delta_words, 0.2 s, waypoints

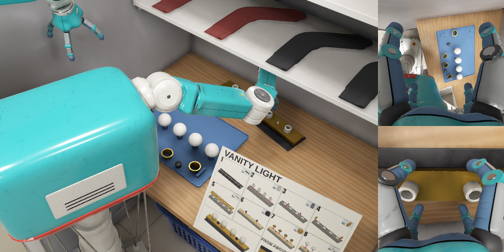R 312 1111 1135, 0 100 0, 11 0 99, 96, tips 0 -55 123, 55 0 123, 0 55 123, -55 0 123. L -312 646 942, 0 93 37, 4 -37 93, 126, tips 0 73 123, 73 0 123, 0 -73 123, -73 0 123. Base. Camera 1157, 1 73 68, 100 -2 0

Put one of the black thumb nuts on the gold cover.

R up 7 away 1 tipaway 0 open 1t500499500i501500500m500500500r501500500 L right 0 tipaway 0 B500500500
